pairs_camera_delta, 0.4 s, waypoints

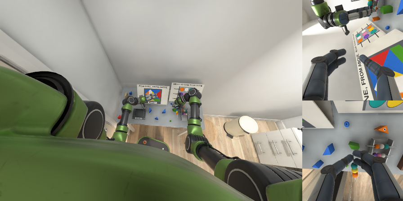R 230 63 920, -7 48 87, 100 1 7, 0, tips 0 -7 146, 12 9 147, -12 9 147. L 36 -35 865, 95 -26 16, -11 21 97, 32, tips 0 25 145, 12 -24 147, -12 -23 146. Base. Camera 957, 0 -44 -90

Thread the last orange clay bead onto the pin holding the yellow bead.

R: position x=+16 y=+29 z=-2 rotation rx=+3.9 ry=+3.7 rz=-31.0 thumb thumb_x=+0 thumb_y=+4 thumb_z=-2 index index_x=+0 index_y=-3 index_z=-1 middle middle_x=+0 middle_y=-4 middle_z=-1 | L: position x=+0 y=+0 z=+0 thumb thumb_x=+0 thumb_y=+0 thumb_z=+0 index index_x=+0 index_y=+0 index_z=+0 middle middle_x=+0 middle_y=+0 middle_z=+0 | base forward=+0 left=+0 turn_left=+0.0
